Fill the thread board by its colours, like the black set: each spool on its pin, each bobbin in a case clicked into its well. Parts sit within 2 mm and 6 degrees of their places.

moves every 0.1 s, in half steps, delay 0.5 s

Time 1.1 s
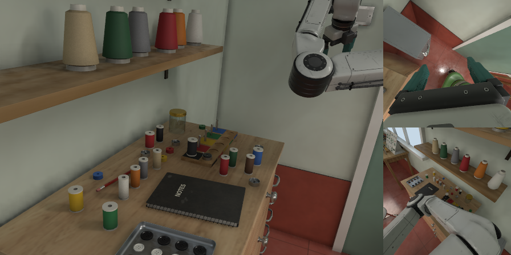C521 R628535533520586547589464528094e579536452

hold
B502501504
B506504513
B511508526
B516512538
B521515549
B525519559
B528521567
B530523572
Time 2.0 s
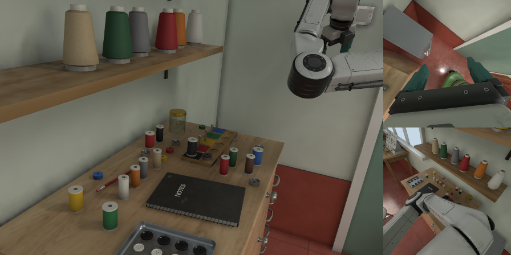C521 R624535529518586548588464531094e578536449

B532524574
B532524574
B530523573
B528522568
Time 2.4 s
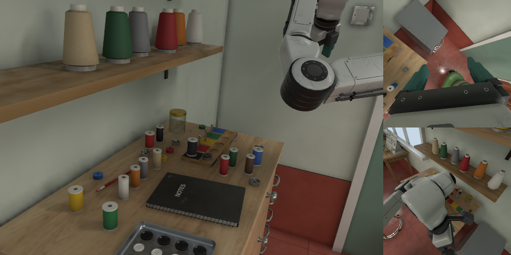C521 R598535503510586550582464545094e566536421

B526519561
B522516552
B518513542
B513509530
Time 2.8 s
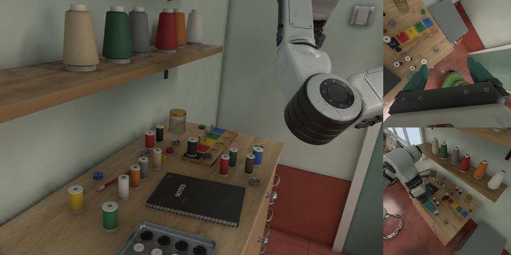C521 R568535462499586551570464562094e557536374

B507505516
hold
hold
hold
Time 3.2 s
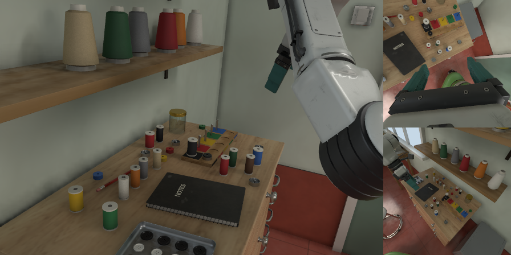C521 R553535425490586550558464573094e557536334

hold
hold
R500508500e500508500
R500524500e500524500
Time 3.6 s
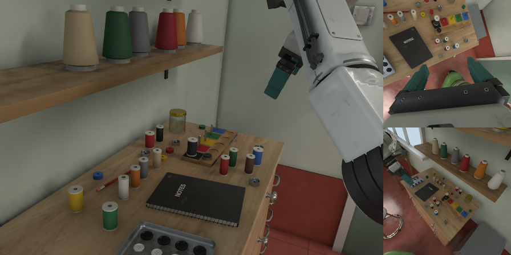C521 R550535416488586550555464575094e558536322

R500540500e500542500
R500550500e502552501
R500552500e503552499
R502548501e503548499
R502540501e500540500
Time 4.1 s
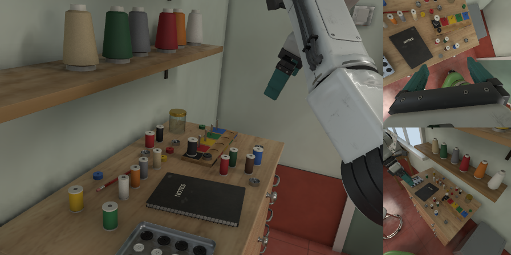C521 R550537416488586550555464576094e558537322

R500534500e498534499
R500524500e496526500
hold
hold
